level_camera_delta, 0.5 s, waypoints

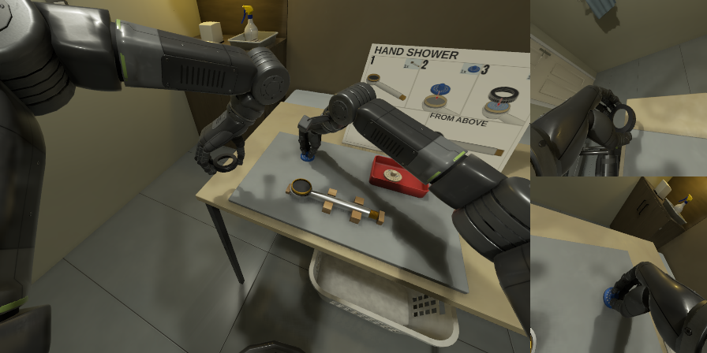R 115 397 489, 0 100 0, -43 0 90, 6, tips 15 33 124, 21 55 126, 4 53 125, -13 49 122, -28 52 109. L -112 321 367, 0 100 0, 100 0 9, 52, tips 16 -13 124, 22 -81 125, 4 -79 125, -12 -73 122, -27 -75 109. Base. Camera 430, -3 71 70, 100 4 0

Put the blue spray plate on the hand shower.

R500477500500500500494t501512497i499490497m501499499r500498499l500498500 L500500500500500500486t502475496i499516498m500508499r500500500l500500500 B500500500
